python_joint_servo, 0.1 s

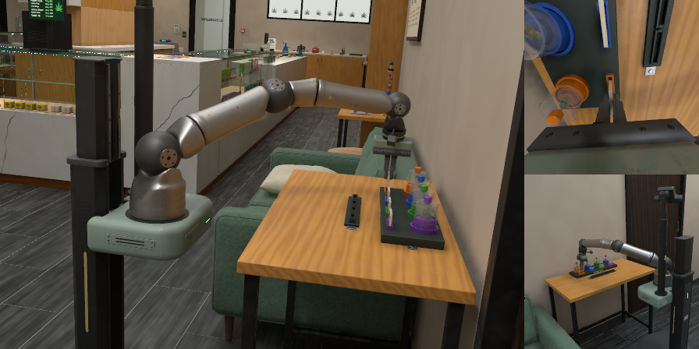R joints 129 -65 126 47 57 82 -78, 627 412 81, 0 18 -98, -100 -3 0, 5. Torso joints 438. Base. Camera 588 -1315 488, -20 95 -25, 97 22 6
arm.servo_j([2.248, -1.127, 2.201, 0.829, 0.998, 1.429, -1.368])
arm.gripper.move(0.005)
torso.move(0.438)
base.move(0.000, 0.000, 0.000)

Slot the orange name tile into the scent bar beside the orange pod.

arm.servo_j([2.248, -1.134, 2.203, 0.834, 1.001, 1.419, -1.373])
arm.gripper.move(0.000)
